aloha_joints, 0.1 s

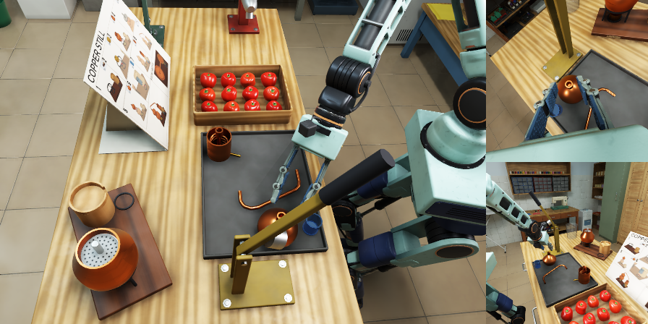R joints 56 44 74 139 130 -8 -16, 399 211 964, 22 60 -77, 94 -35 0, 48. Torso joints 374. Base. Camera 479 588 1597, 5 -58 -81, -98 -17 6
[0.972, 0.767, 1.295, 2.430, 2.261, -0.147, -0.274, 0.35, 0.374, 0.000, 0.000, 0.000]

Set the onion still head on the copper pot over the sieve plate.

[0.927, 0.762, 1.243, 2.422, 2.249, -0.118, -0.266, 0.35, 0.374, 0.000, 0.000, 0.000]
